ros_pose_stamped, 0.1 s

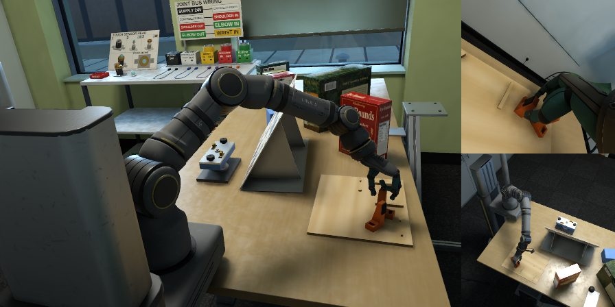R 396 -455 69, 1 0 -100, -31 -95 0, 20, tips 13 17 105, 13 62 105, 5 37 62. Base. Camera -480 -366 586, 86 30 -41, 29 -95 -9
pose: {position: {x: 0.3961, y: -0.4548, z: 0.0694}, orientation: {x: -0.988, y: 0.156, z: -0.003, w: 0.001}}
gripper: {position: 0.0197}
thumb: {thumb_x: 0.0127, thumb_y: 0.0169, thumb_z: 0.1047}
index: {index_x: 0.0127, index_y: 0.0618, index_z: 0.1055}
middle: {middle_x: 0.0050, middle_y: 0.0366, middle_z: 0.0622}
base: {forward: 0.0000, left: 0.0000, turn_left: 0.000}

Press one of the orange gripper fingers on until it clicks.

pose: {position: {x: 0.3963, y: -0.4546, z: 0.0653}, orientation: {x: -0.988, y: 0.156, z: -0.003, w: 0.001}}
gripper: {position: 0.0199}
thumb: {thumb_x: 0.0128, thumb_y: 0.0167, thumb_z: 0.1047}
index: {index_x: 0.0132, index_y: 0.0612, index_z: 0.1049}
middle: {middle_x: 0.0056, middle_y: 0.0367, middle_z: 0.0625}
base: {forward: 0.0001, left: -0.0001, turn_left: 0.000}
